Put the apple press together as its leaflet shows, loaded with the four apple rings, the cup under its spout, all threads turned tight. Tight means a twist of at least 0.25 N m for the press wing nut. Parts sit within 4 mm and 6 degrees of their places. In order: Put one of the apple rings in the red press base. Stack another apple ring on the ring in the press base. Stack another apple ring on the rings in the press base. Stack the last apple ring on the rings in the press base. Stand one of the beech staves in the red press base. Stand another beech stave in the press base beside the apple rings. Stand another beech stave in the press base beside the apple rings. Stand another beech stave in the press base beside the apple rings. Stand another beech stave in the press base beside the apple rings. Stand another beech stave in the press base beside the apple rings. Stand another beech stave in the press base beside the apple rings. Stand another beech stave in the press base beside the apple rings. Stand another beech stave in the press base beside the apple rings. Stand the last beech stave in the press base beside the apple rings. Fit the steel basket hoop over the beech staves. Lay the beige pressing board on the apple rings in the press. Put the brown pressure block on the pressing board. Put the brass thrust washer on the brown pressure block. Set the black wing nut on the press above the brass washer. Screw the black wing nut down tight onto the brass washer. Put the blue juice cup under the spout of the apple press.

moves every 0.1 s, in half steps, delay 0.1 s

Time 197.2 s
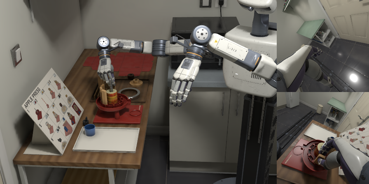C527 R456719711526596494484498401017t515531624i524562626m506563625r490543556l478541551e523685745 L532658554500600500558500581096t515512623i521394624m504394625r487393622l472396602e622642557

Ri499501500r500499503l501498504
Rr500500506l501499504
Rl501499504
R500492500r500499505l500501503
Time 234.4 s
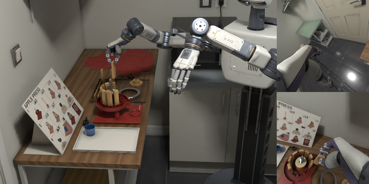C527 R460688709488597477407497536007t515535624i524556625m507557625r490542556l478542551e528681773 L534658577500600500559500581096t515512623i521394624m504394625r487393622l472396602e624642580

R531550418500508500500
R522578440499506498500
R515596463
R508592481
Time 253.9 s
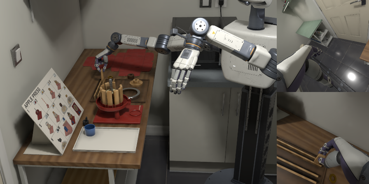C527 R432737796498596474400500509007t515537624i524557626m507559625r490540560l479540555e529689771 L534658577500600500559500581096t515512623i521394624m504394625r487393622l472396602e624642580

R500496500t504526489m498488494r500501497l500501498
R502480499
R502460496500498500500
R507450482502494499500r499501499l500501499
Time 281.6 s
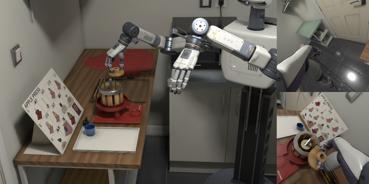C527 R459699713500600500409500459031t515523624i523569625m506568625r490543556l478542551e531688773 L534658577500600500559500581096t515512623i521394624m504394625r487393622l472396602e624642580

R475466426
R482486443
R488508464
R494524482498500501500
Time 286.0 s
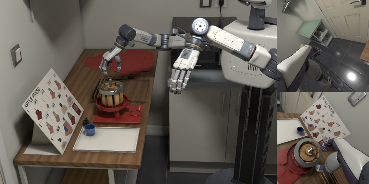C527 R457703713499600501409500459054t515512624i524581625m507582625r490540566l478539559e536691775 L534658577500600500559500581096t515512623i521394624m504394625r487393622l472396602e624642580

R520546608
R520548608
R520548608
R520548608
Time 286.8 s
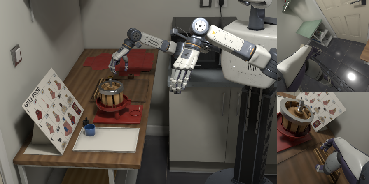C527 R465721755500600501409500459055t515512624i524581625m507582625r490540566l478539559e561705781 L534658577500600500559500581096t515512623i521394624m504394625r487393622l472396602e624642580

R520548608
R520546608
R520546608500500500500
R519546607
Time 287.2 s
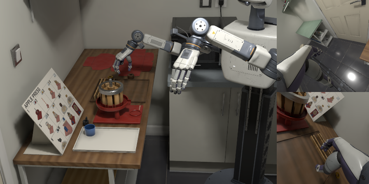C527 R469730776500600500409500459055t515512624i524581625m507582625r490540566l478539559e568707782 L534658577500600500559500581096t515512623i521394624m504394625r487393622l472396602e624642580

R520546608
R519546607
R519546607
R518544602
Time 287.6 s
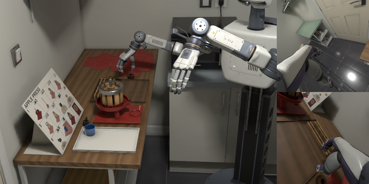C527 R473739798500600500409500459055t515512624i524581625m507582625r490540566l478539559e568706783 L534658577500600500559500581096t515512623i521394624m504394625r487393622l472396602e624642580

R517538591
R514532570
R508524547
R505516526
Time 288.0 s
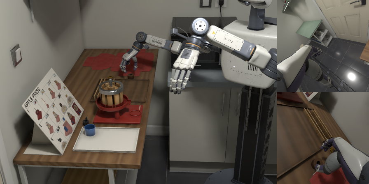C527 R476746814500600500409500459055t515512624i524581625m507582625r490540566l478539559e564703783 L534658577500600500559500581096t515512623i521394624m504394625r487393622l472396602e624642580

hold
hold
hold
R501512502
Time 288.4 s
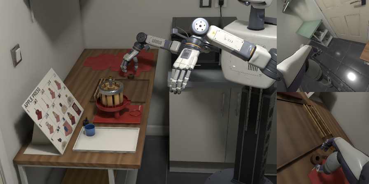C527 R476748816500600500409500459055t515512624i524581625m507582625r490540566l478539559e564703783 L534658577500600500559500581096t515512623i521394624m504394625r487393622l472396602e624642580

R501526504
R501540504499500498500
R498544501
R499538498
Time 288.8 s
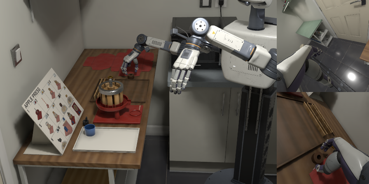C527 R477753817500600500409500459055t515512624i524581625m507582625r490540566l478539559e562704782 L534658577500600500559500581096t515512623i521394624m504394625r487393622l472396602e624642580

R500526500
R502512499
hold
R500502500
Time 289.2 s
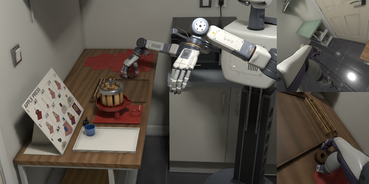C527 R477758817500600500409500459055t515512624i524581625m507582625r490540566l478539559e562706781 L534658577500600500559500581096t515512623i521394624m504394625r487393622l472396602e624642580

Rt500506500i499495500m500495500
hold
Rt500506500i500495500
Rt500504500i500496500m500496500
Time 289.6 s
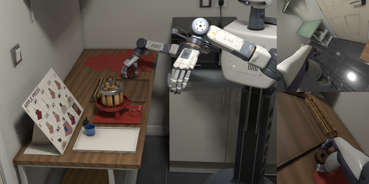C527 R477758817500600500409500459046t515517624i523577625m507578625r490540566l478539559e562706781 L534658577500600500559500581096t515512623i521394624m504394625r487393622l472396602e624642580

Rt500504500i500496500m500496500
Ri500496500m500496500
Rt499500500i500496500m500496500
Rt500503500i500499500m500499500
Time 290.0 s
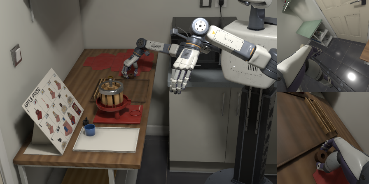C527 R477758817500600500409500459040t515519625i524573625m507574625r490540566l478539559e562706781 L534658577500600500559500581096t515512623i521394624m504394625r487393622l472396602e624642580

Rt501510498i499497499m499497499r500500498l501500499
Rt502517497i499495499m499495499r500500497l501500497
Rt502518496i499493499m499493498
Ri499491499m500491498r500500497
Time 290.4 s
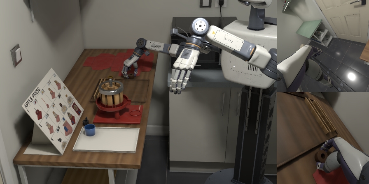C527 R477758817500600500409500459038t515521624i523573625m506574625r490540564l479539557e562706781 L534658577500600500559500581096t515512623i521394624m504394625r487393622l472396602e624642580

Rt501516496i499490498r500500497l501501498
Rl501501498
Rr500500497l500501498
hold
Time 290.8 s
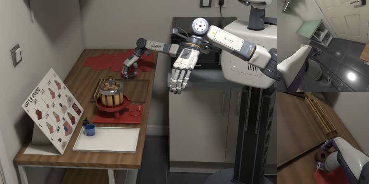C527 R477758817500600500409500459037t516521624i523572625m506573625r490540561l479540555e562706781 L534658577500600500559500581096t515512623i521394624m504394625r487393622l472396602e624642580

R499490496r500501497l500500498
R497476487
R494460466t500517497r500501498l500501498
R490454437
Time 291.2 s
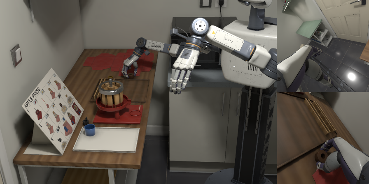C527 R476755815500600500409500459037t516521624i523572625m506573625r490541558l479540553e564706782 L534658577500600500559500581096t515512623i521394624m504394625r487393622l472396602e624642580

R486450413r499501499
R480448399
R479446395
R479446395t501517496r500501499l500500499
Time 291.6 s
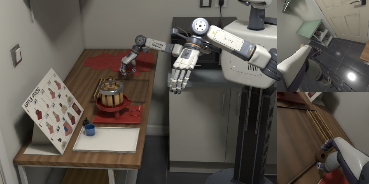C527 R473745798500600501409500459037t515521624i523572625m506573625r490542557l478542552e569709781 L534658577500600500559500581096t515512623i521394624m504394625r487393622l472396602e624642580

R482446395
R481444393
R480444392e484492502
R478444393
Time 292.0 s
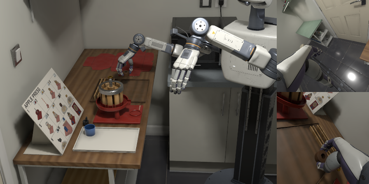C527 R469734778500600501409500459037t515521624i523572625m506573625r490543556l478542551e567709781 L534658577500600500559500581096t515512623i521394624m504394625r487393622l472396602e624642580

R479444395
R481446396
R479444395
R481446393
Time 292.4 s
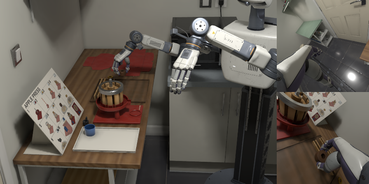C527 R466724757500600500409500459037t515521624i523572625m506573625r490543556l478542551e560706780 L534658577500600500559500581096t515512623i521394624m504394625r487393622l472396602e624642580

R479444395
R481446396
R479444395
R481446396e431454485
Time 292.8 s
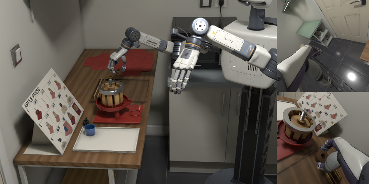C527 R462713736500600500409500459037t515521624i523572625m506573625r490543556l478542551e547700778 L534658577500600500559500581096t515512623i521394624m504394625r487393622l472396602e624642580

R481444393
R481446393
R481446396
R481448403
